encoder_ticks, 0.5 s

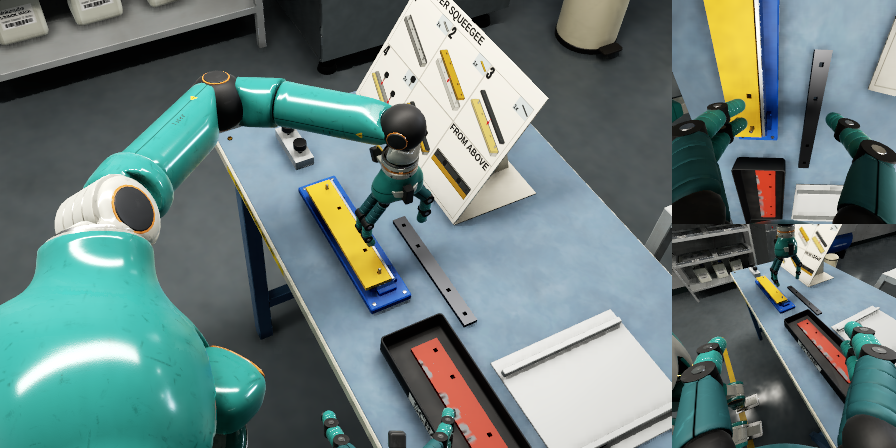R joints 30 32 -3 143 76 -82 80, 335 -46 242, 24 86 -45, 96 -26 2, 126, tips 0 -75 146, 12 74 147, -12 74 147. L joints 53 71 -38 96 -100 93 44, 468 374 91, 0 -1 -100, 98 20 0, 89, tips 0 56 146, 12 -50 147, -12 -50 146. Torso joints 472. Base. Camera 178 -422 1120, 14 62 -77, 98 -22 1
2387,2407,2013,3676,2916,1114,2959,126,0,-75,146,12,74,147,-12,74,147,2649,2860,1620,3142,913,3105,2548,89,0,56,146,12,-50,147,-12,-50,146,472,0,0,2048

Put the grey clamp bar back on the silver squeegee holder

2386,2406,2013,3677,2916,1115,2959,126,0,-75,146,12,74,147,-12,74,147,2752,2709,1547,2964,835,3111,2525,52,0,40,139,12,-29,130,-12,-28,130,472,0,0,2048
